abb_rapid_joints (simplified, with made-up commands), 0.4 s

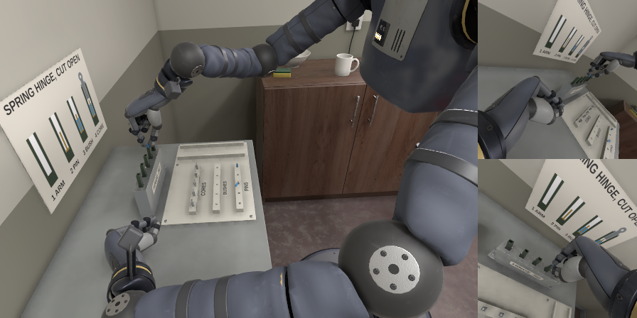R joints 48 18 -53 92 15 -82 52, 627 -71 129, 9 0 -100, 100 -2 9, 0, tips 15 38 124, 16 54 126, 6 44 72, -10 40 64, -21 39 59. L joints 44 30 -51 46 135 -63 -26, 592 139 68, -37 -86 -34, -92 40 0, 0, tips 14 -39 123, 22 -48 125, 4 -49 125, -12 -51 122, -28 -53 110. Torso joints 789. Base. Camera 436 547 499, -4 -81 -58, -100 7 -3
T_ROB_R: MoveAbsJ [48.1,18.3,-52.6,91.9,15.4,-82.0,51.7], v10, fine, tool0;
T_ROB_R: g_MoveTo 0.0;
T_ROB_R: Set_thumb [14.9,37.7,124.4];
T_ROB_R: Set_index [16.2,53.7,126.0];
T_ROB_R: Set_middle [6.5,43.7,72.3];
T_ROB_R: Set_ring [-9.8,40.1,63.9];
T_ROB_R: Set_little [-21.2,39.3,58.6];
T_ROB_L: MoveAbsJ [43.8,30.2,-50.9,45.9,135.3,-63.3,-25.9], v10, fine, tool0;
T_ROB_L: g_MoveTo 0.0;
T_ROB_L: Set_thumb [13.6,-39.3,123.0];
T_ROB_L: Set_index [21.7,-48.1,124.9];
T_ROB_L: Set_middle [3.8,-49.0,124.5];
T_ROB_L: Set_ring [-12.3,-50.9,121.8];
T_ROB_L: Set_little [-27.6,-53.1,109.6];
Set_torso [789.0];
Set_base [0.0,0.0,0.0];

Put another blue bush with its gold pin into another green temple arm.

T_ROB_R: MoveAbsJ [47.8,18.3,-52.7,91.9,15.2,-81.8,51.9], v10, fine, tool0;
T_ROB_R: Set_thumb [15.2,40.0,123.7];
T_ROB_R: Set_index [16.6,51.0,125.3];
T_ROB_R: Set_middle [6.5,43.7,72.8];
T_ROB_R: Set_ring [-9.8,40.2,64.2];
T_ROB_R: Set_little [-21.2,39.3,57.6];
T_ROB_L: Set_thumb [14.3,-42.2,122.8];
T_ROB_L: Set_index [21.8,-50.3,124.9];
T_ROB_L: Set_middle [3.9,-49.3,123.9];
T_ROB_L: Set_ring [-12.3,-51.2,121.7];
T_ROB_L: Set_little [-27.5,-53.5,109.6];
Set_base [0.1,0.0,0.0];
